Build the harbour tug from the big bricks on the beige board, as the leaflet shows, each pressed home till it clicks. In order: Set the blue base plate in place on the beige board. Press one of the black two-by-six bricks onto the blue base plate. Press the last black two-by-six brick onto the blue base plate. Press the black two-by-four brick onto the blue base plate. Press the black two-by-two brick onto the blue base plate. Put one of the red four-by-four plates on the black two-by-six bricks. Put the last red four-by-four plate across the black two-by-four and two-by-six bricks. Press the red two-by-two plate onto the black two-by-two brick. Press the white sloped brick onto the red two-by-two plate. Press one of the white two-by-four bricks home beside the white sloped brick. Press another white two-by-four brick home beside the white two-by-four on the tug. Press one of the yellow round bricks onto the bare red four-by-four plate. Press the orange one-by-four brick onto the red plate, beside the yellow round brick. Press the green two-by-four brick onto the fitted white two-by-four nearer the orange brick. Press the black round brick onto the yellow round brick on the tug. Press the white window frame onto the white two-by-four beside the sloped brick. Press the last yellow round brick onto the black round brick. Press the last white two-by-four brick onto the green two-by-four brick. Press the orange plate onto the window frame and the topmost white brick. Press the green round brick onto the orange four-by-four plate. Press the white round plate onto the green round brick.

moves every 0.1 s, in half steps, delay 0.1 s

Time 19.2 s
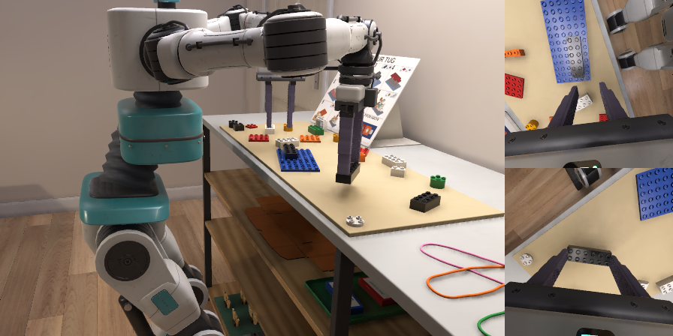C517 R553570481500600500540500592088e518504418 L521566564501600499400501494046e487495636

R468494628502476501500 L448500623501488503500
R468496628502478501500e557482604 L447504625502488501500
R467498630502478501500e549484611 L447508625502490501500
R467500630502476501500e540488618 L446510623501490503500
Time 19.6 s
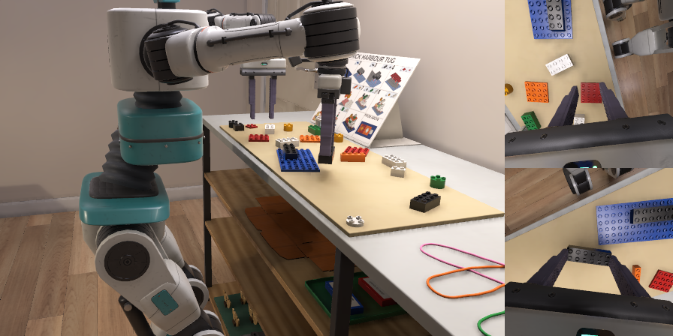C517 R545567513500600499521501598088e533500439 L508565594501600500401501484046e463499656

R469504626502476501500e529492618 L447512621501488503500
R471506610503480499500 L450514618502488501500
R477508588503484499500 L454516609502490501500
R487508555503490499500 L463518584502492501500
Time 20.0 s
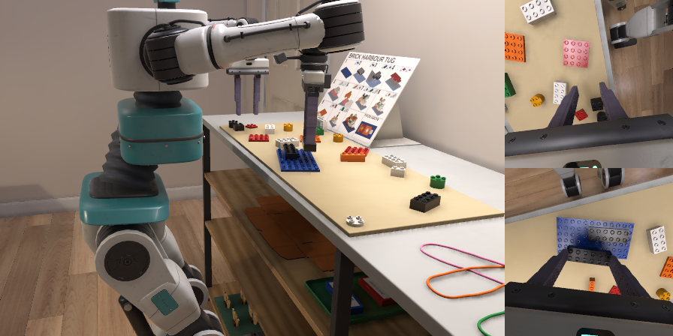C517 R538568538499600499506501600088e539498465 L498567618500600499403500477046e435505665

R494506528500494500500 L477516558
R498504510 L488508527502498501500
hold
L500500500
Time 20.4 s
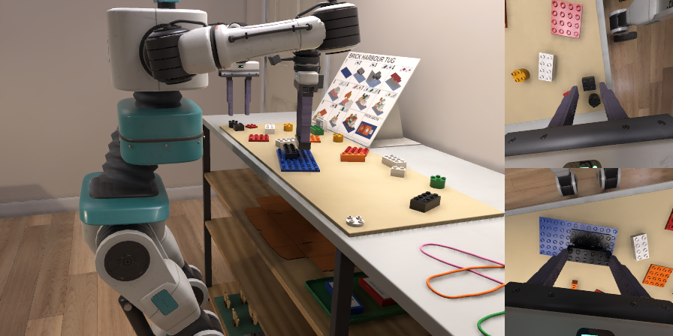C517 R536569548500600499499501600088e540499474 L490570634500600500404500472046e422509665

hold
hold
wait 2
R501500498
hold
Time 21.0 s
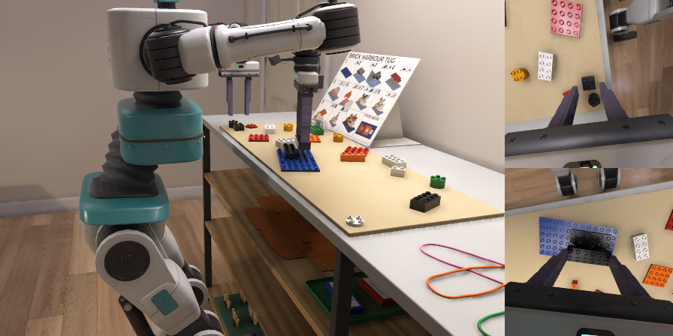C517 R536569548500600500499500600088e540499474 L490570634500600500404500472046e422509665

hold
hold
R500514500
R500526500
R497526501
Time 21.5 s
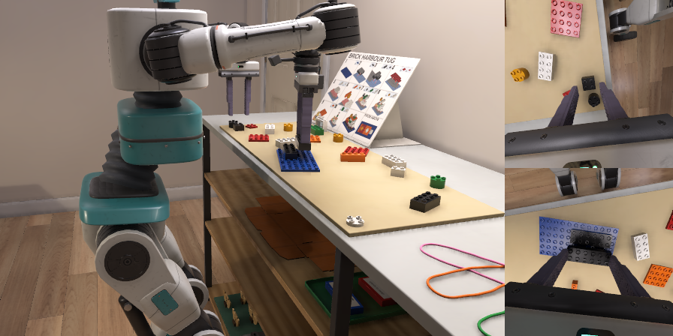C517 R536571548500600500499500600088e540500473 L490570634500600500404500472046e422509665

R497518501
R498514499
R498512499
R500512500
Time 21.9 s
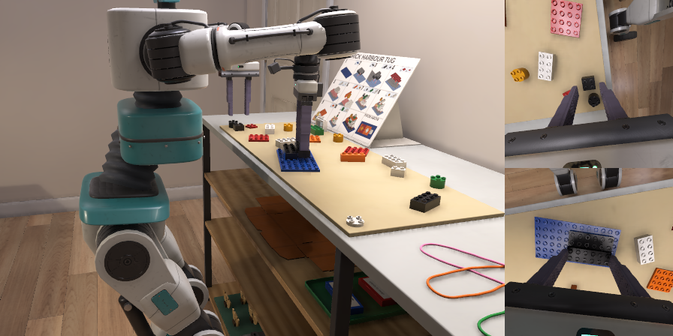C517 R535575548500600500499500600088e540502474 L490570634500600500404500472046e422509665

R500516500
R500528500
R500538500e501510503
R500540500
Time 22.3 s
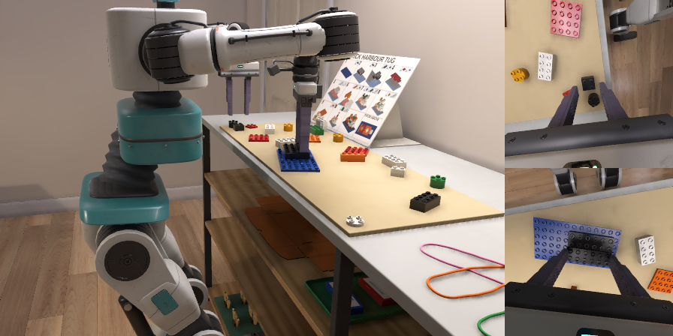C517 R535576548500600500499500600088e541503474 L490570634500600500404500472046e422509665

hold
R500532500
hold
R500530500
R500516500
R500502500500500500513
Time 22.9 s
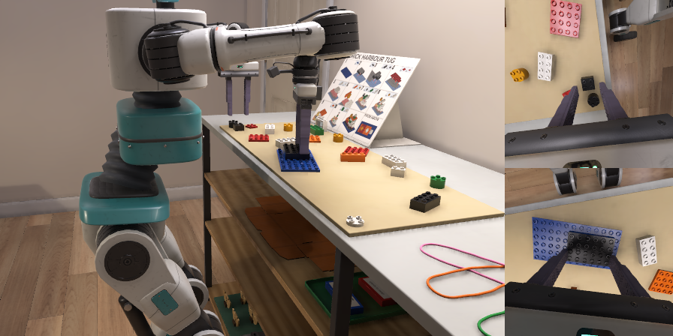C517 R535577548500600500499500600089e540502474 L490570634500600500404500472046e422509665

R500500500
hold
hold
hold
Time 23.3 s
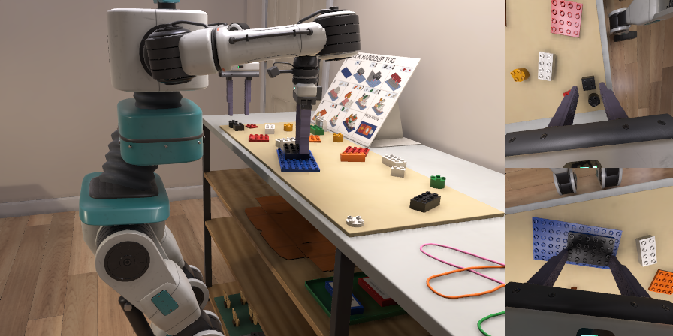C517 R535577548500600500499500600089e540502474 L490570634500600500404500472046e422509665

R500500500
R501496498
R506478492500502500500
R514460478502506501476
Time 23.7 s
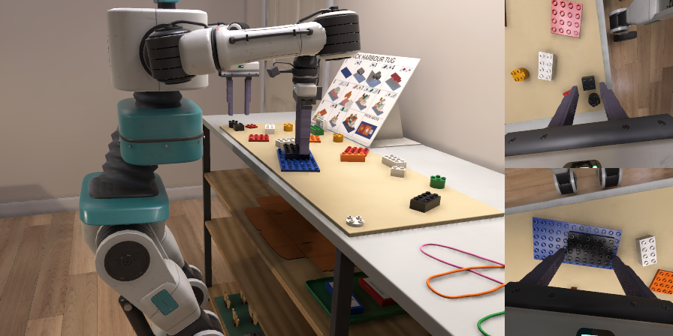C517 R535577548500600500499500600102e540502473 L490570634500600500404500472046e422509665

R533460445502514501500
R554472412500524500500
R562482398499528502500e484494403
R562490394497528501500e478494407
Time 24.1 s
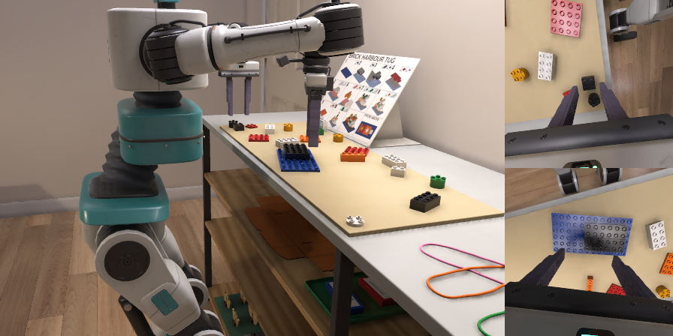C517 R542569536500600501510499599102e539500461 L490570634500600500404500472046e422509665

R562494394498530499500e474502414
R564496395498530499500e471506422
R565498393498528499500e470508430
R565500393498528499500e469512436
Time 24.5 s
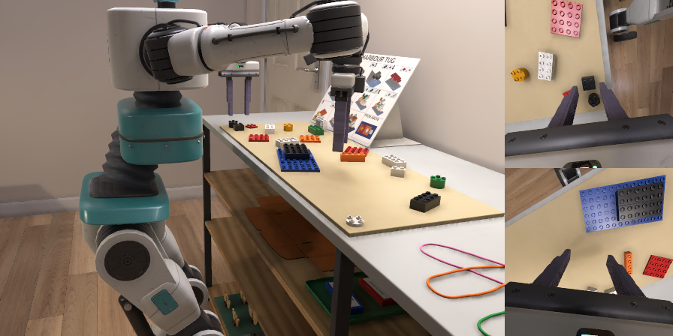C517 R555567516500600501530499595078e533500441 L490570634500600500404500472046e422509665

R564502395498530499500e470510445
R564504395498530499500e472508455
R566504396498528499500e475506463
R564506395500528500500e482508472
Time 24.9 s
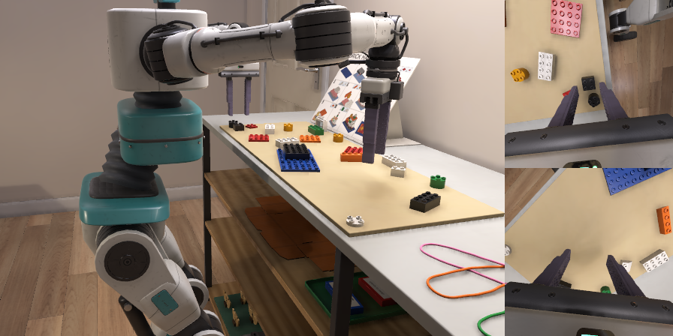C517 R569567492500600500550500586078e527502428 L490570634500600500404500472046e422509665

R560508399500528500500e484508478
R555510409498526499500e490506487
R544510430498520499500
R530510452498512499500
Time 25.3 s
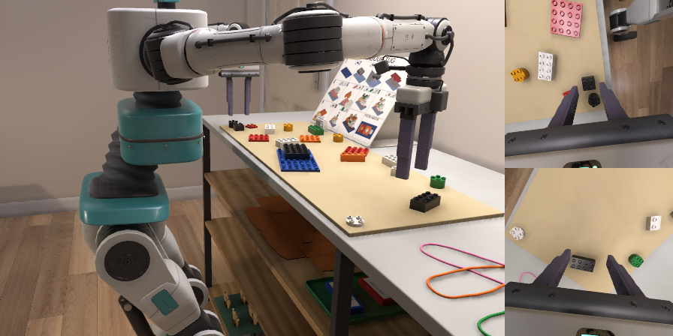C517 R584569467499600501569500572078e523504423 L490570634500600500404500472046e422509665

R515506476499506497500
hold
hold
hold
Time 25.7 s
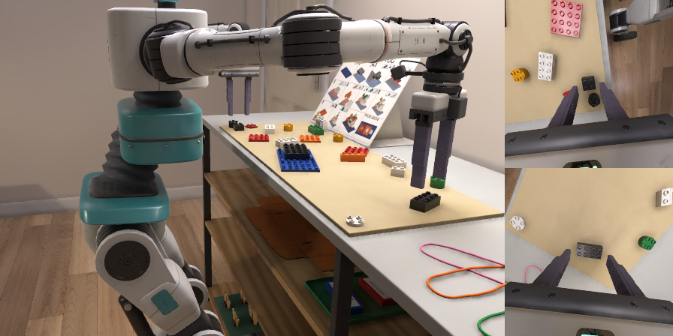C517 R588570461500600501574500568078e523505423 L490570634500600500404500472046e422509665

hold
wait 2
R501500503
hold
hold
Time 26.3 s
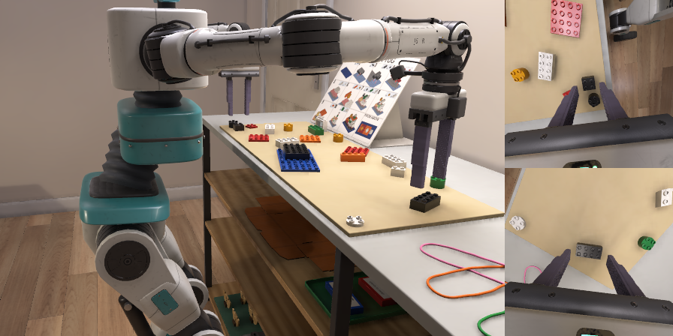C517 R588570461500600500573500568078e523504423 L490570634500600500404500472046e422509665

hold
R500522500
R499540502
R500538500
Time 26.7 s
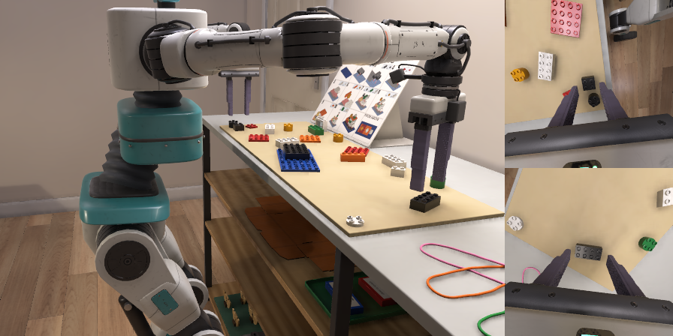C517 R588572461500600500573500568078e523505423 L490570634500600500404500472046e422509665

R500526500500500500468
R500512500
hold
R500500500
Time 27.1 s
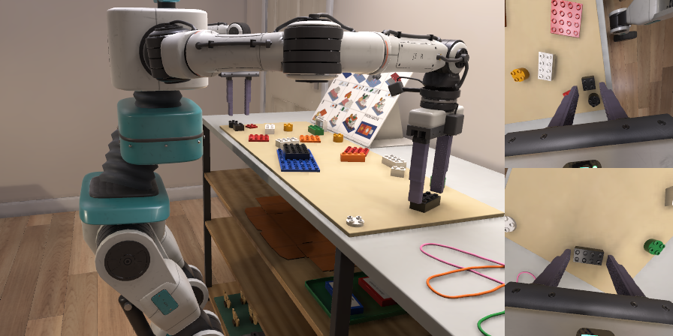C517 R588578461500600500573500568076e523507423 L490570634500600500404500472046e422509665

hold
hold
R499496502500502500500
R489480515500506500500
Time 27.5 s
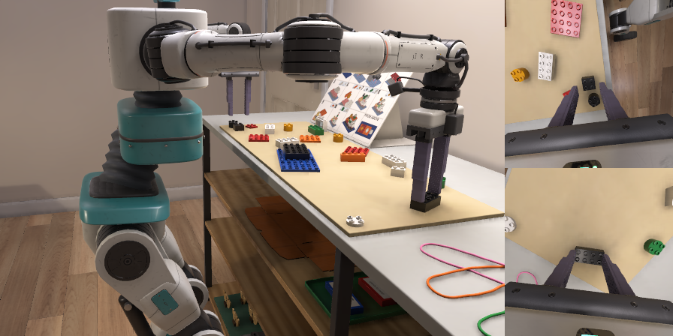C517 R588578461500600500574500568056e523507423 L490570634500600500404500472046e422509665

R475462533500510500500
R449460561500518500500
R428468589500526500500e502480505
R418478602499530502500e509478515
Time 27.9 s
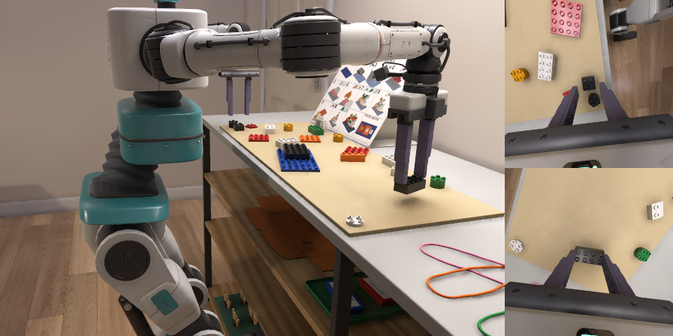C517 R580571471501600500581499559056e522505422 L490570634500600500404500472046e422509665

R417486605501532503500
R417490605501532503500
R416492607501532503500
R414496606502530501500e531482553
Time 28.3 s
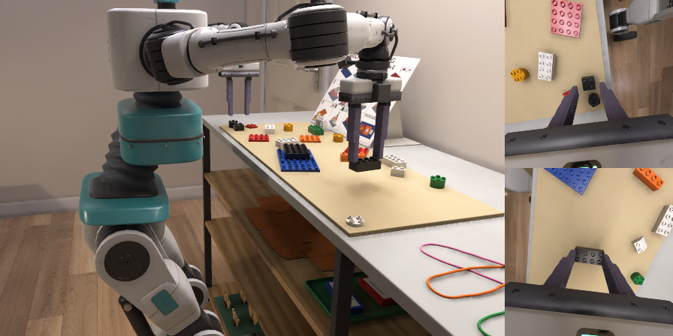C517 R564568491501600499591499541056e525502427 L490570634500600500404500472046e422509665

R414500606502530501500e534480563
R416502607501532503500e536482573
R417504603501532503500e534482583
R427504590502528501500
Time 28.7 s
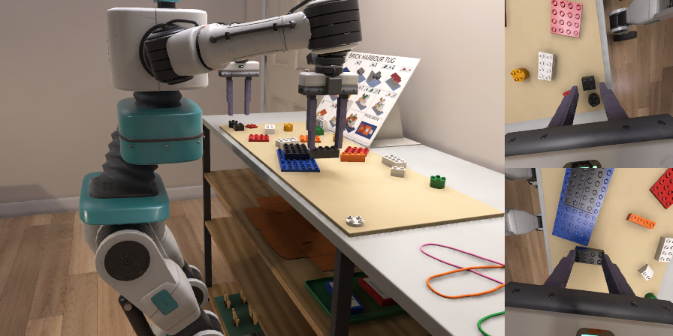C517 R545568515500600499598500519056e533498441 L490570634500600500404500472046e422509665

R442506573502522501500
R464508547502514501500
R481508524502508501500
R492504509
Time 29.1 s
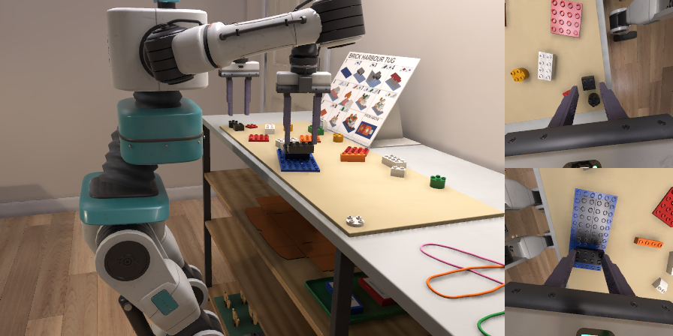C517 R532569531501600499600499501056e538496456 L490570634500600500404500472046e422509665

hold
hold
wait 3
R503500499
hold
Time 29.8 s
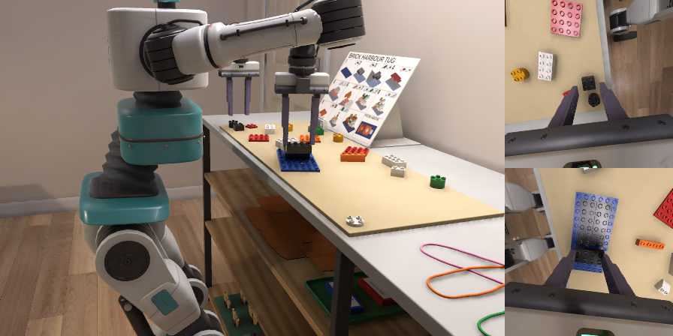C517 R531569532500600500600500501056e538496457 L490570634500600500404500472046e422509665

hold
hold
R500514500
R499528502
R499526502
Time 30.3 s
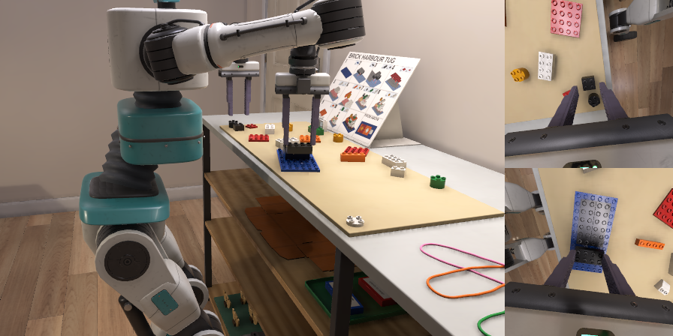C517 R532570532500600500600500501056e538497457 L490570634500600500404500472046e422509665

R499518502
R499514502
R500514500
R500520500
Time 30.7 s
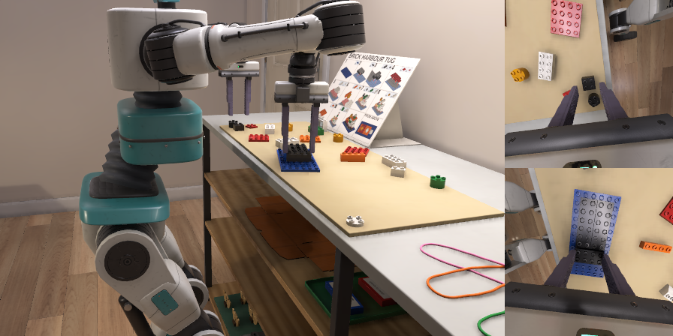C517 R531575532500600500600500501056e539499458 L490570634500600500404500472046e422509665

R500532500
R500534500
hold
hold
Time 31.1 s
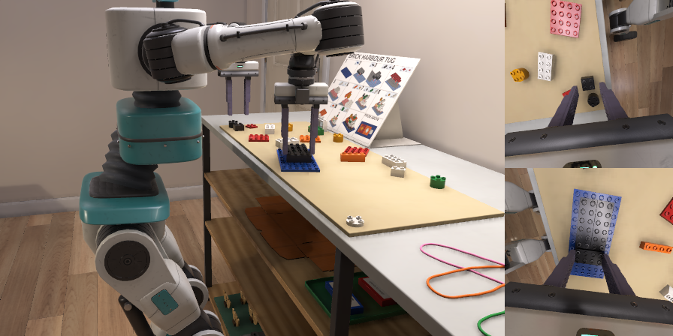C517 R532576532501600500600499501057e539500458 L490570634500600500404500472046e422509665

hold
R500514500e500498500
R500500500
R500496500
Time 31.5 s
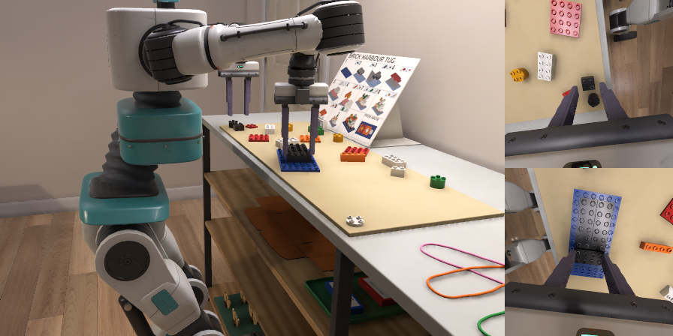C517 R532576532501600500600499501057e539499458 L490570634500600500404500472046e422509665

R499496502
R499500502
R500508500
R500520500
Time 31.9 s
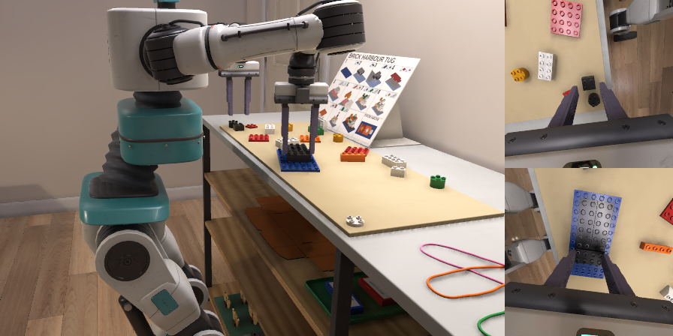C517 R531575532500600500600500501056e539499458 L490570634500600500404500472046e422509665

R500526500
R500528500
hold
hold
